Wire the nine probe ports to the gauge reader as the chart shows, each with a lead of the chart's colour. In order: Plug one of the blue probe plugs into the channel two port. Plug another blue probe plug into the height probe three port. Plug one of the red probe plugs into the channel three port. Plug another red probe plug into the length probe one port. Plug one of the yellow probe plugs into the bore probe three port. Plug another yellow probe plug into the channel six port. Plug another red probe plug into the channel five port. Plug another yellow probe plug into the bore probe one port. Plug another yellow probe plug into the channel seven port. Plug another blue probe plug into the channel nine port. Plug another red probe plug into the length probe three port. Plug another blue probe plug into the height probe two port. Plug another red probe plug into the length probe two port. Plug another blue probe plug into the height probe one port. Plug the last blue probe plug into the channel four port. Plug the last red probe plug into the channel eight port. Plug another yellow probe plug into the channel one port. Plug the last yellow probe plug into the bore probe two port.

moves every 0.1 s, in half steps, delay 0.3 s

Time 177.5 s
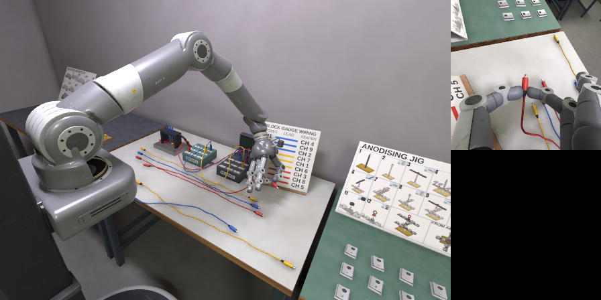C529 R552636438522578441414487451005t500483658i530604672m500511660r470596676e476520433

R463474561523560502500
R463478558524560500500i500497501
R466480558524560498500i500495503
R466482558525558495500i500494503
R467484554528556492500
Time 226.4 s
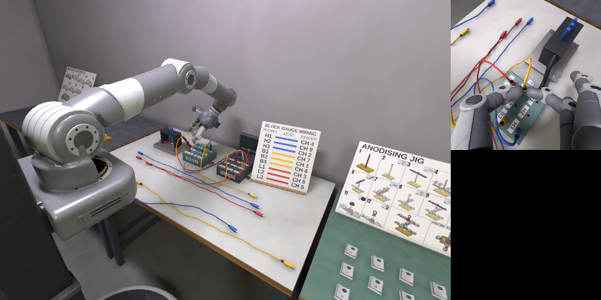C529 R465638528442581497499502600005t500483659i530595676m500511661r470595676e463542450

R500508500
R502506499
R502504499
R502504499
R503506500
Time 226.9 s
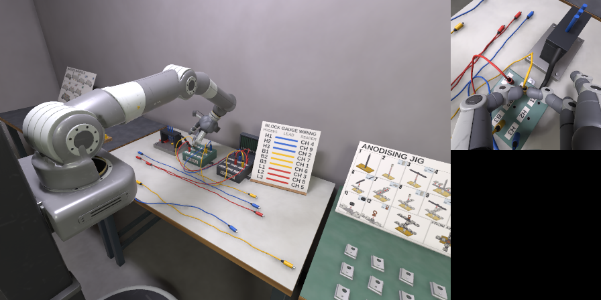C529 R465643528442581498499502600005t500483659i530595676m500511661r470595676e463546450

hold
hold
hold
R503502500501500486500
R503500500501500473500
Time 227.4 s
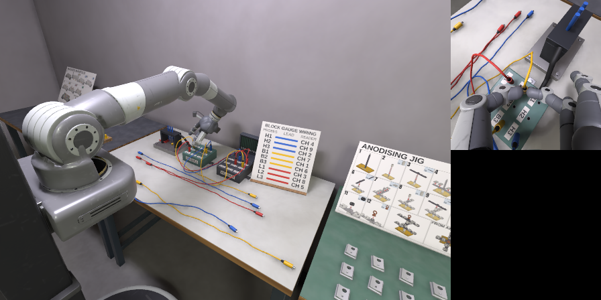C529 R465644528441581498499502600005t500483659i530595676m500511660r470595676e463547450

R500498500501500470500
R502498499502500469500
R504498499502498469500
R502500499502498469500
R500500500502500469500
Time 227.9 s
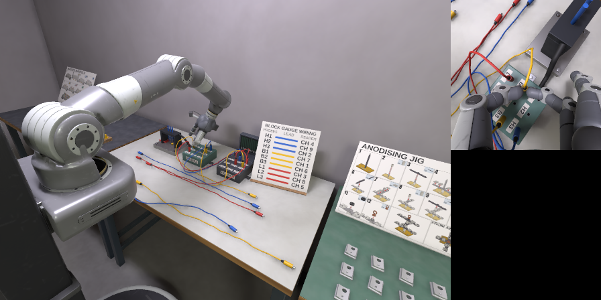C529 R466644528454589498500502600005t500483659i530595676m500511660r470595676e459536451

R497500500502500469500
R497500500502500469500
R497500500504500468500
R497500500504500468500
R497500500502500469500
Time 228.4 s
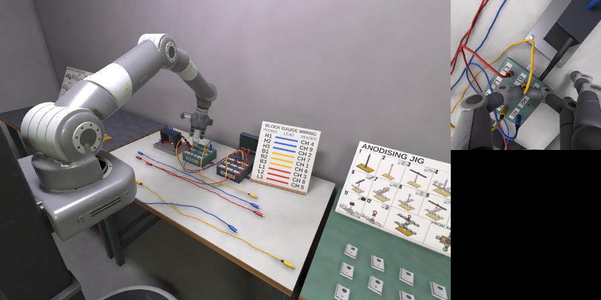C529 R467644528482598500499500600005t500483659i530595676m500511660r470595676e446522452

R497502500502500469500t500515491i500499500m500478486
R497502500504500471500e423496508
R497504500503500482500
R498506501
hold
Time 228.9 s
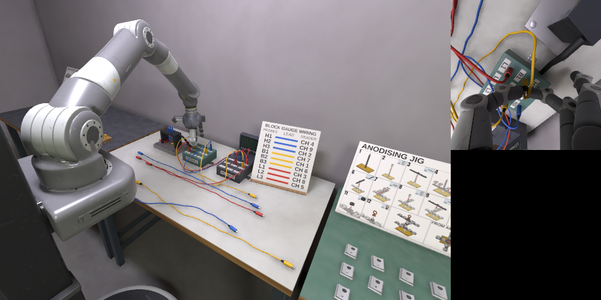C529 R467643528514599504499496600005t500483659i530594676m500511660r470595676e424514454

hold
hold
R500512500t500516489i500501500m500475483
R502518499t500519487m500471479
R502522499t500520487m500470478
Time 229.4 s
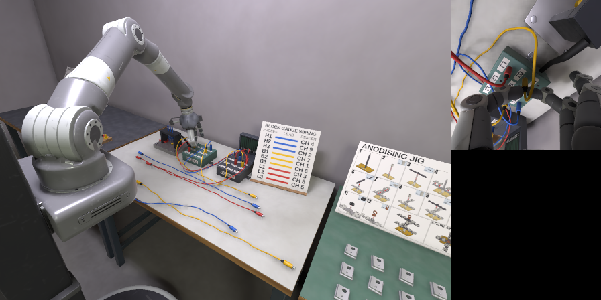C529 R467643528519598505499495600005t500483659i530594676m500511661r470595676e422514454

R500524500
Ri500499500
R494508500t500516491m500477484
R493504498500500500500
hold
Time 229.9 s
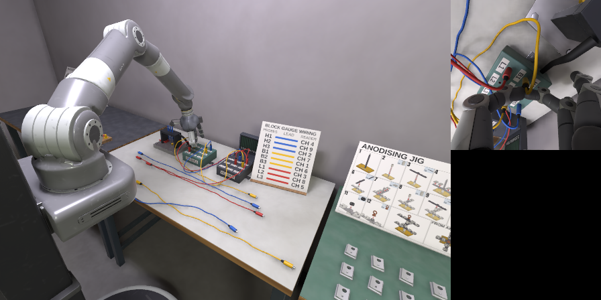C529 R468646528519598505499496600000t500488655i530595676m500505656r470595676e422516455

R493504501m500476483
hold
R496502501t500510493i500507497m500483489r500507497
R498502501t500499499i500516491m500500498r500519490
R500502500t500490502i500522487m500514503r500521487
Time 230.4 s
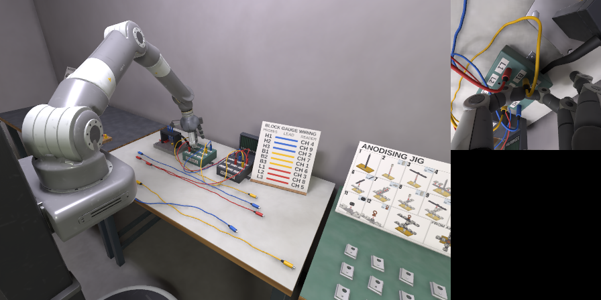C529 R468647528520598505499495600000t500489656i530594676m500505657r470595676e422517455

R497502500500502503500t500489502i500517489m500516503r500516489
R496502501502500511500i500513491m500514503r500512491
R496502501504498520500i500509493r500510492
R497502500507498523500i500507494
R496504501508500525500
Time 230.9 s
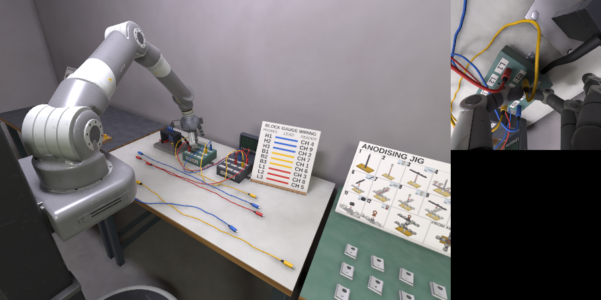C529 R468647528519598504499496600010t500482657i530615665m500515659r470615665e423517455

R496502501504500517500
Rm500499500
hold
hold
Rt500505500m500495500
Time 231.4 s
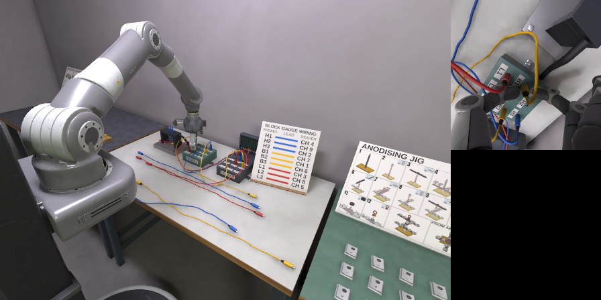C529 R466648528501600509500491600022t500477658i530624657m500522660r470625657e436515452

hold
Rt500505500m500495500
Rt500504500m500495500
Rt500499500m500495500
Rt500499500m500499500
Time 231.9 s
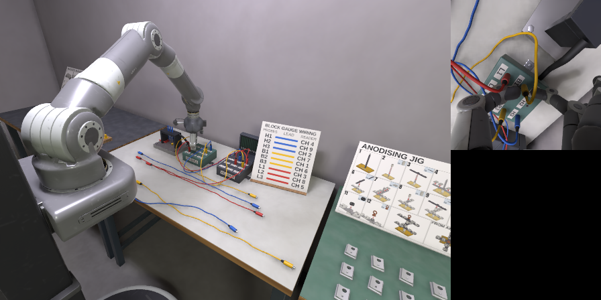C529 R466648528500600509500491600014t500480658i530625656m500517660r470625657e436515452

Rt500505496i500497503m500491494r500498501
Rt500513492i500495504m500481487r500495504
Rt500518488i500493506m500473481r500493506
Ri500492506m500475483r500492506
Rt500519489i500492506m500474483r500492506
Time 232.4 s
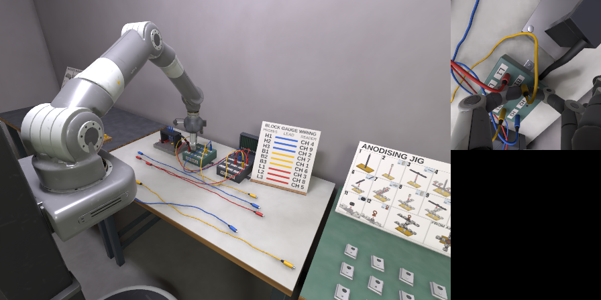C529 R466648528500600509500491600009t500481658i530624657m500514660r470624658e436515452

Ri500492506r500492506
Ri500492505r500492505
Ri500492505r500492505
Ri500492505r500492505
R501498502i500492505r500492505
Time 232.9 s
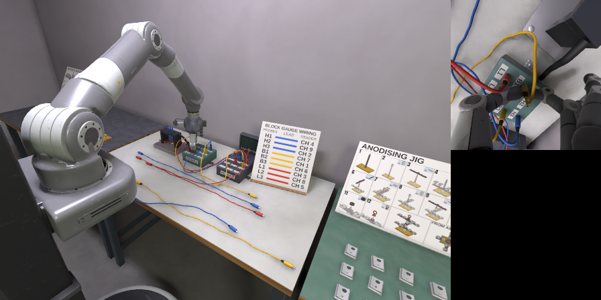C529 R466648528500600509500491600006t500482657i530613666m500512659r470613666e436515452

R504498502i500492504r500492504
R506502500i500492504r500495502
R504508499
R504514499i500496502r500496501
R504520499
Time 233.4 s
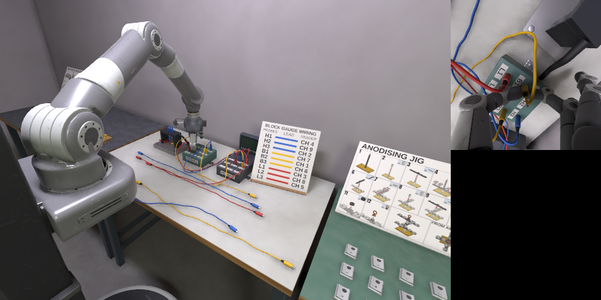C529 R466648528500600509500491600006t500483657i530599674m500512659r470599675e436516452

R502520499
R502518499
hold
hold
R503516497
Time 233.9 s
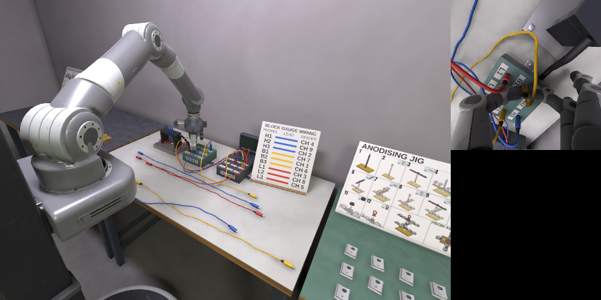C529 R466649528500600510500490600006t500483657i530595676m500512659r470594676e437516452

R505518496
R505522496
R505526496
hold
hold
R503522495
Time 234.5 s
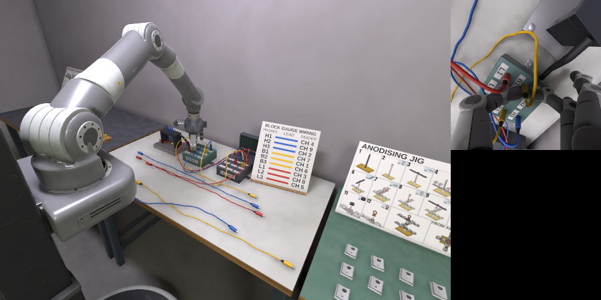C529 R466650528500600510500490600006t500483657i530595676m500512658r470594676e437517452

R503526495
hold
hold
R502516496
R502508496
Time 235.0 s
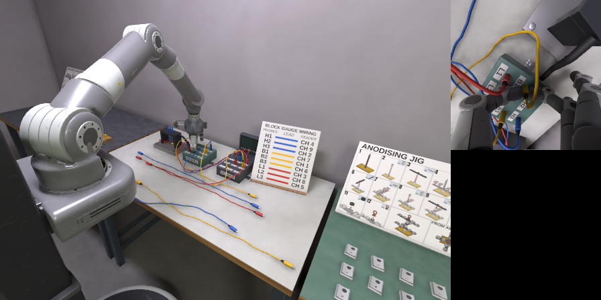C529 R466650528500599510500490599007t500483656i530595676m500513658r470594676e437517453

R502500496
R503494495
hold
R503496497t500517489m500472481
hold
hold
